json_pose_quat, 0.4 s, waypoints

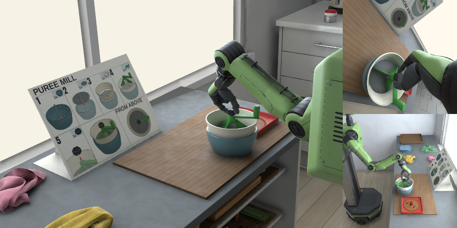R 587 -411 148, -29 -36 -89, 96 -18 -24, 17, tips 16 23 124, 15 67 125, 7 43 72, -10 40 64. Base. Camera -189 808 764, 59 -71 -40, -78 -62 -5
{"arm": {"position": [0.587, -0.411, 0.148], "rotation": [0.042, 0.731, 0.640, -0.233], "gripper": 0.017, "thumb": [0.016, 0.023, 0.124], "index": [0.015, 0.067, 0.125], "middle": [0.007, 0.043, 0.072], "ring": [-0.010, 0.040, 0.064]}, "base": [0.000, 0.000, 0.000]}

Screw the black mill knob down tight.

{"arm": {"position": [0.587, -0.414, 0.149], "rotation": [-0.093, 0.933, 0.334, -0.098], "gripper": 0.001, "thumb": [0.015, 0.030, 0.123], "index": [0.016, 0.059, 0.124], "middle": [0.007, 0.043, 0.067], "ring": [-0.010, 0.040, 0.061]}}
